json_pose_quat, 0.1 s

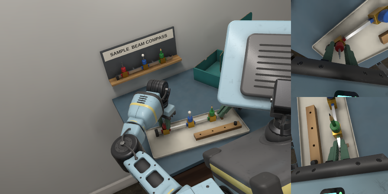R 576 -138 30, 12 63 -77, 98 -18 1, 7. L 624 122 55, 0 -1 -100, -87 -49 1, 29. Base. Camera -177 389 898, 76 -20 -62, -38 -91 -17
{"right": {"position": [0.576, -0.138, 0.030], "rotation": [0.217, -0.720, -0.603, -0.265], "gripper": 0.007}, "left": {"position": [0.624, 0.122, 0.055], "rotation": [0.006, 0.864, -0.504, 0.001], "gripper": 0.029}, "base": [0.000, 0.000, 0.000]}

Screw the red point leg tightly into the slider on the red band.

{"right": {"rotation": [0.217, -0.719, -0.605, -0.265], "gripper": 0.000}, "left": {"position": [0.624, 0.121, 0.055], "rotation": [0.009, 0.956, -0.293, -0.001]}}
